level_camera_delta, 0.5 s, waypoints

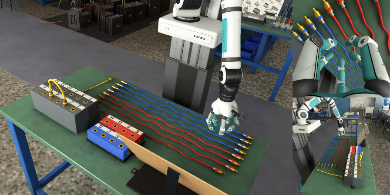R 363 696 803, 7 100 -6, -85 9 52, 42, tips 0 -29 146, 27 -9 146, 17 24 147, -17 23 146, -27 -9 147. Base. Camera 798, 4 57 82, 100 -6 0

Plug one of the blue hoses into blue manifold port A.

R587546467499507497499t500500500i500500500m500500500r500500500l500500500 B500500500
